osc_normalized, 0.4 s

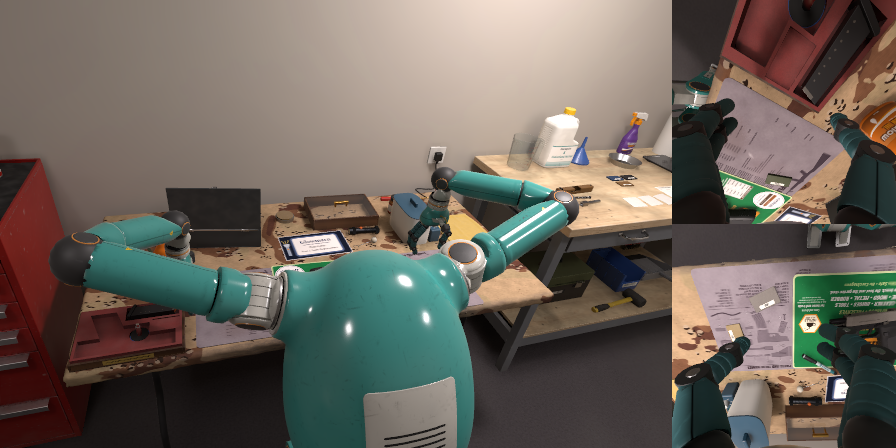R 371 -326 191, 0 -1 -100, 0 100 -1, 76, tips 0 -47 146, 12 46 147, -12 46 147. L 374 403 105, 1 1 -100, 87 49 1, 107, tips 0 62 146, 12 -62 147, -12 -62 147. Base. Camera -560 313 943, 79 -28 -54, -28 -96 9

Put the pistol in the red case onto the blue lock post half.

[0.000, 0.000, 0.000, 0.000, 0.000, 0.000, -0.20, 0.000, 0.000, 0.000, 0.000, 0.000, 0.000, 0.000, 0.000, 0.000, 0.146, -0.591, -0.003, 0.007, 0.001, -0.636, -1.00, 0.000, 0.038, -0.002, 0.000, -0.034, -0.005, 0.000, -0.030, -0.002, 0.000, 0.000, 0.000]
